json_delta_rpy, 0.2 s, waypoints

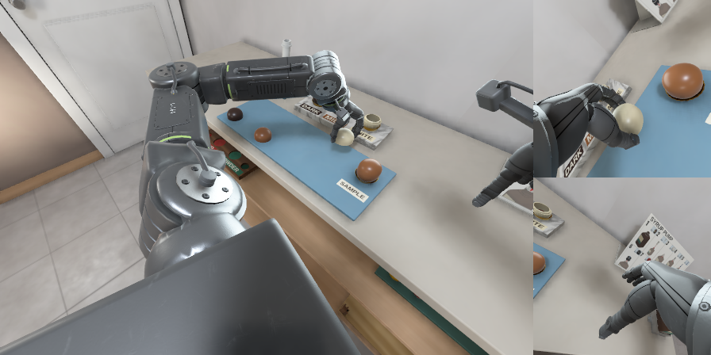R 467 74 207, 0 0 -100, 100 0 0, 81, tips 13 -10 103, 18 89 104, 3 90 105, -11 90 102, -24 88 86. L 491 376 72, 1 0 -100, -99 10 -1, 52, tips 13 -8 105, 20 -72 106, 5 -72 106, -8 -33 51, -18 -33 46. Base. Camera 88 70 446, 30 56 -77, 88 -47 0

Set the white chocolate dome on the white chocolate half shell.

{"right": {"position": {"x": 0.3, "y": 0.1, "z": -0.2}}, "left": {"position": {"x": 40.7, "y": 9.8, "z": 38.3}, "rotation": {"roll": -0.1, "pitch": 0.1, "yaw": 3.0}, "grip": 0.46, "thumb": {"thumb_x": 0.0, "thumb_y": -6.0, "thumb_z": -1.0}, "index": {"index_x": -0.2, "index_y": 2.6, "index_z": 0.0}, "middle": {"middle_x": 0.0, "middle_y": 2.3, "middle_z": -0.2}, "ring": {"ring_x": 0.0, "ring_y": -1.0, "ring_z": -0.9}, "little": {"little_x": 0.1, "little_y": -1.0, "little_z": -0.9}}, "base": {"forward": -0.1, "left": 0.0, "turn_left": 0.0}}
